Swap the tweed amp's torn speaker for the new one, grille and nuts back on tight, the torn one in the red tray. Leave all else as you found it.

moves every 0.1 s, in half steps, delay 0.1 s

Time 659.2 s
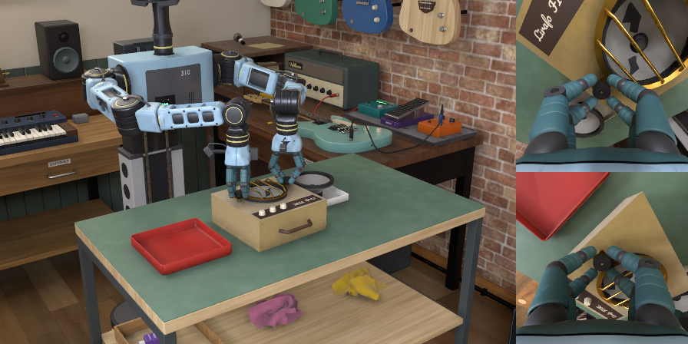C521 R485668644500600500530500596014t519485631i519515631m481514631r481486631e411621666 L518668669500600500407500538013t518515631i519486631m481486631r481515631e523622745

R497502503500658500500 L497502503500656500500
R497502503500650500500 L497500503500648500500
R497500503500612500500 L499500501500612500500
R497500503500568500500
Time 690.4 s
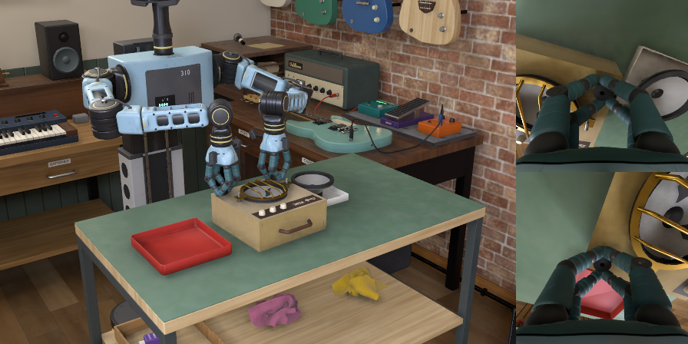C521 R473672657500600500586500449000t519498630i519505630m481503630r481496630e397621659 L510672684500600500563500578000t518503630i519488631m481498627r481513630e529632757

Ri500482490m500484491r500518490 Lt500500498i500495501m500500501r500505501
Rt499512494
Lt499506500i500495501m500495501r500504500
Rt499510496i500485492m500486493r500515492 Lt498507501i500495501
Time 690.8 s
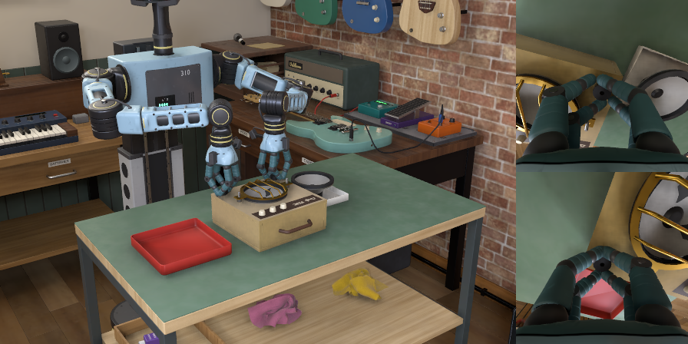C521 R473672657500600500586500449000t519499630i519505630m481503630r481496630e397621659 L510672684500600500563500578001t519501628i519484631m481500627r481518631e529632757

Rt499497499i500503499m500501499r500497499 Lt498508502i500495501m500497500r500504500
Rt500496499i500503500m500502499r500497500 Li500495501m500497500r500505500
Rt500496499i500503500r500497500 Lt499500501i500495500m500499499r500505500
Rt500495500i500503500r500497500 Lt500496500i500495500m500501499r500505500
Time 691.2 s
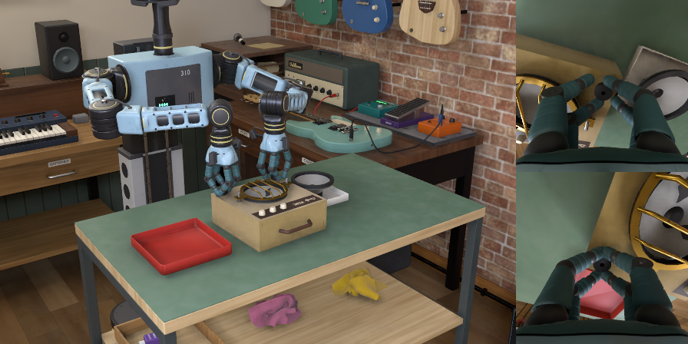C521 R473672657500600500586500449000t519497629i519506630m481503629r481495630e397621659 L510672684500600500563500578011t517509630i519482631m481495628r481522631e529632757

Rt499497500i500503500m500501499r500497500
Rt499499500i500503499m500499498r500497499 Li500493501m500503500r500504500
Rt499503500i500504500m500497498r500497499 Li500492501m500503500
Rt499505500i500505500m500495497r500497499 Li500492501m500503500
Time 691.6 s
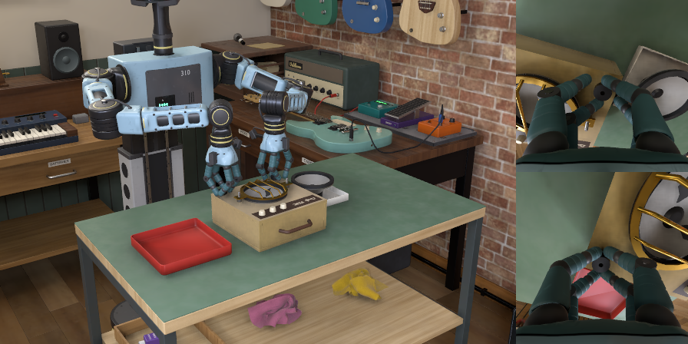C521 R473672657500600500586500449002t518493629i519511630m481505628r481491630e397621659 L510672684500600500563500578013t518506630i519477631m481496628r481527631e529632757

Ri500505501m500495499r500496500 Li500492501m500503500
Li500492501
hold
hold
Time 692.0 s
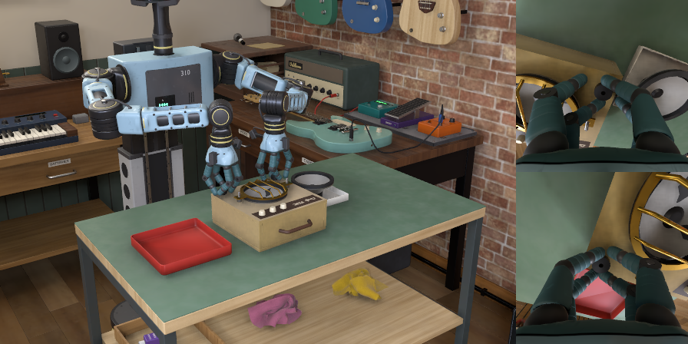C521 R473672657500600500586500449002t518497629i519515630m481502627r481487630e397621659 L510672684500600500563500578018t518506630i519472632m481498628r481529631e529632757

Ri500502500m500501500r500497500 Li500502500m500499500
Ri500499500m500501500r500501500 Li500502500m500499500
Rt500497500i500502500m500503500r500499500 Lt500502500i500499500m500497500r500502500
Rt500495500i500504500m500505500r500497500 Lt500505500i500496500m500496500r500505500
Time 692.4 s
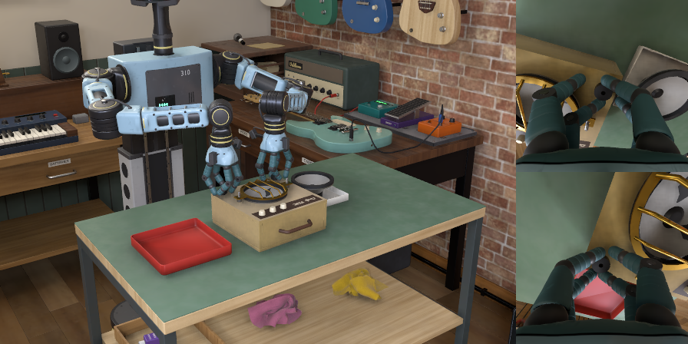C521 R473672657500600500586500449003t518497629i519516630m481502627r481485630e397621659 L510672684500600500563500578019t518506630i519470632m481498628r481529631e529632757

Rt500484501i500511500m500514502r500489501 Lt500518500i500490499m500482501r500510500
Rt500477501i500513501m500522503r500488501 Lt500521500i500489499m500477502r500506500
Rt500479501m500523503r500493501 Lt501516500i500490499m500480502r500499500
Rt501491501i500507501m500512502 Lt501505500m500491501r500494500
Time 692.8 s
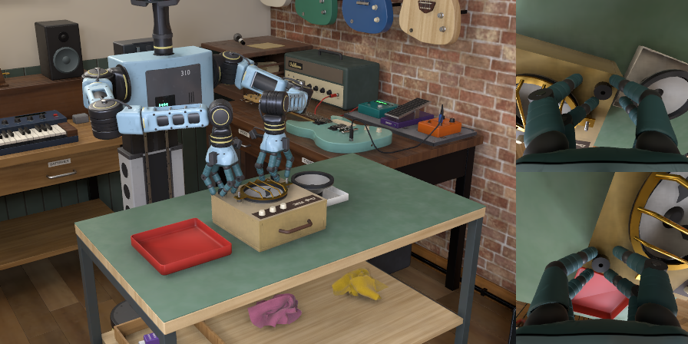C521 R473672657500600500586500449026t518482630i519524631m481514629r481478630e397621659 L510672684500600500563500578041t518521631i519464631m481484629r481536631e529632757

Rt501500500i500506500m500504501 L499500501t501499501i500511500m500497501r500490500
Rt500503500i500505500 Li500512500m500500501r500495500
Ri500504500m500499500 Li500512500r500495500
Ri500501500 Lt500496499i500503499m500505499r500495499
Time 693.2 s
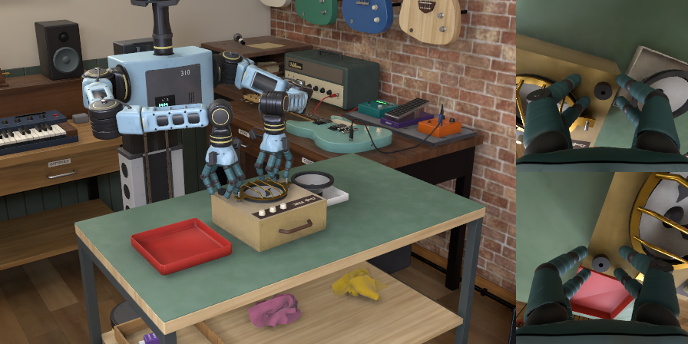C521 R473672657500600500586500449041t519474631i519531631m481526631r481475631e397621659 L510672684500600500563500578043t519526631i519467631m481474631r481528631e529632757

Ri500496500 Lt500491498i500509498m500513497r500486497
Ri500495500m500499500 Lt500487496i500516496m500519494r500480494
Ri500495500 Lt500503501i500503501m500496501r500502501
R499500501i500495500
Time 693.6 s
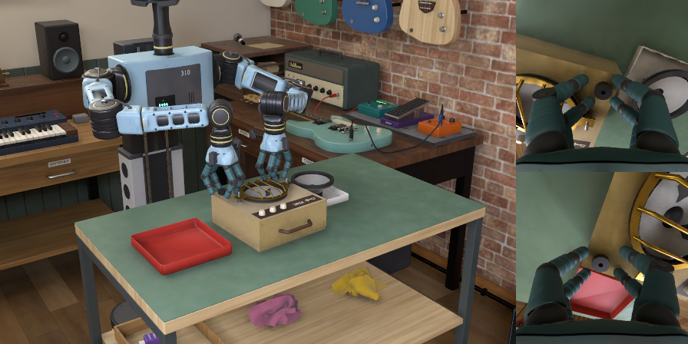C521 R473672657500600500586500449040t518475631i519531631m481525631r481475631e397621659 L510672684500600500563500578024t519518629i519477629m481485629r481516629e529632757

R499496501 L499496501
R499490501 L499490501
R499476501i500498500 L499474501
R499456501 L499456501
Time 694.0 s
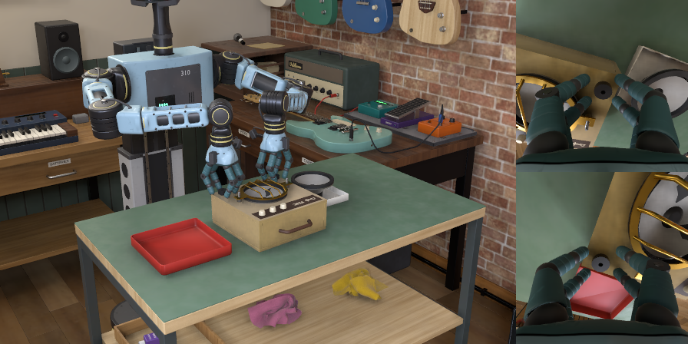C521 R473672657500600500586500449035t518475631i519526631m481525631r481475631e397621659 L510672684500600500563500578033t519525631i519476631m481476631r481524631e529632757

R499450501 L499452501
L497464503
hold
R499494501
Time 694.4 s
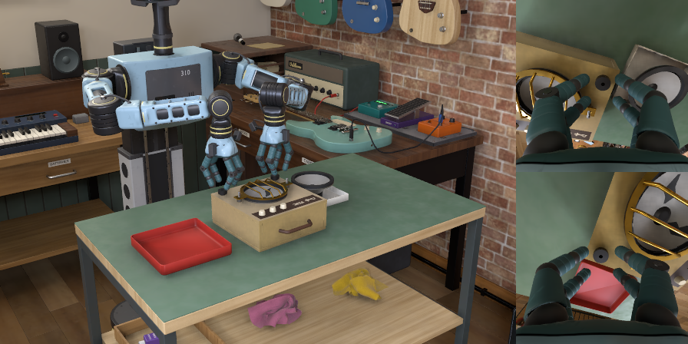C521 R473665657500600500586500449034t518475631i519525631m481525631r481475631e397618659 L510665684500600500563500578033t519525631i519476631m481475631r481525631e529629756

hold
hold
hold
R498482493494510489500t500488500i500512500m500513500r500488500 L497490500500502500500t500511500i500488500m500488500r500512500
R499466480485522478500t500476500i500524500m500525500r500476500 L497478494500506500500t500523500i500476500m500476500r500524500e498476490
